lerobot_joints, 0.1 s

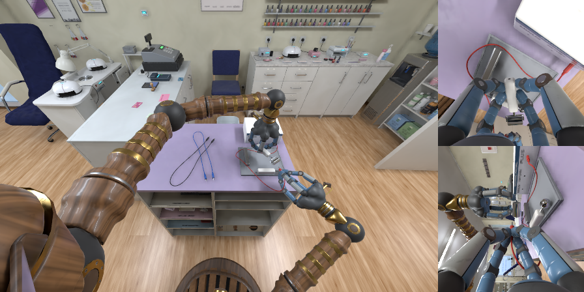R joints 73 -19 -32 126 80 -91 155, 555 -211 101, 70 72 0, -50 49 -71, 5, tips 0 -10 179, 12 0 179, 0 15 179, -12 0 180. L joints 8 83 -88 78 -98 91 63, 714 -108 96, 0 1 -100, 99 -11 0, 24, tips 0 23 176, 19 -9 175, 5 -20 175, -20 7 175. Torso joints 355. Base. Camera 116 13 701, 68 12 -72, 17 -98 0
{"right_j1.pos": 72.6, "right_j2.pos": -18.6, "right_j3.pos": -31.9, "right_j4.pos": 126.4, "right_j5.pos": 80.5, "right_j6.pos": -91.3, "right_j7.pos": 154.8, "right_grip.pos": 2, "right_thumb_x.pos": 0.0, "right_thumb_y.pos": -9.5, "right_thumb_z.pos": 178.9, "right_index_x.pos": 12.0, "right_index_y.pos": 0.3, "right_index_z.pos": 178.5, "right_middle_x.pos": 0.3, "right_middle_y.pos": 14.9, "right_middle_z.pos": 179.1, "right_ring_x.pos": -11.9, "right_ring_y.pos": 0.0, "right_ring_z.pos": 179.6, "left_j1.pos": 8.2, "left_j2.pos": 83.1, "left_j3.pos": -87.8, "left_j4.pos": 77.8, "left_j5.pos": -97.6, "left_j6.pos": 90.9, "left_j7.pos": 62.9, "left_grip.pos": 12, "left_thumb_x.pos": 0.0, "left_thumb_y.pos": 22.9, "left_thumb_z.pos": 176.4, "left_index_x.pos": 18.8, "left_index_y.pos": -9.0, "left_index_z.pos": 175.0, "left_middle_x.pos": 4.6, "left_middle_y.pos": -20.5, "left_middle_z.pos": 175.3, "left_ring_x.pos": -20.0, "left_ring_y.pos": 6.9, "left_ring_z.pos": 175.2, "t1.pos": 355.4, "forward.pos": 0.0, "left.pos": 0.0, "turn_left.pos": 0.0}

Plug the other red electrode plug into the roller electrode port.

{"right_j1.pos": 72.6, "right_j2.pos": -18.6, "right_j3.pos": -31.9, "right_j4.pos": 126.4, "right_j5.pos": 80.5, "right_j6.pos": -91.3, "right_j7.pos": 154.8, "right_grip.pos": 0, "right_thumb_x.pos": 0.0, "right_thumb_y.pos": -1.2, "right_thumb_z.pos": 174.0, "right_index_x.pos": 1.7, "right_index_y.pos": 0.3, "right_index_z.pos": 172.5, "right_middle_x.pos": 0.3, "right_middle_y.pos": 2.8, "right_middle_z.pos": 172.3, "right_ring_x.pos": 1.2, "right_ring_y.pos": 0.0, "right_ring_z.pos": 172.5, "left_j1.pos": 8.3, "left_j2.pos": 84.1, "left_j3.pos": -88.0, "left_j4.pos": 78.0, "left_j5.pos": -96.2, "left_j6.pos": 90.8, "left_j7.pos": 45.0, "left_grip.pos": 4, "left_thumb_x.pos": 1.0, "left_thumb_y.pos": 5.1, "left_thumb_z.pos": 165.5, "left_index_x.pos": -1.2, "left_index_y.pos": 16.0, "left_index_z.pos": 162.1, "left_middle_x.pos": -13.7, "left_middle_y.pos": 0.6, "left_middle_z.pos": 161.3, "left_ring_x.pos": 2.1, "left_ring_y.pos": -15.2, "left_ring_z.pos": 160.2, "t1.pos": 355.4, "forward.pos": -0.1, "left.pos": 0.0, "turn_left.pos": 0.0}
